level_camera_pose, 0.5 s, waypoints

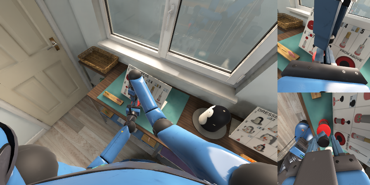R -24 692 453, -1 100 0, 57 0 82, 48. L -25 736 452, 13 21 97, 99 -1 -14, 9. Base. Camera 931, 0 81 58, 100 0 0
R494673363499600500557500582048 L494684363513521597599499486009 B500500500

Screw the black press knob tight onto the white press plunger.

R494673363499600500557501582048 L494684363514521597599499486000
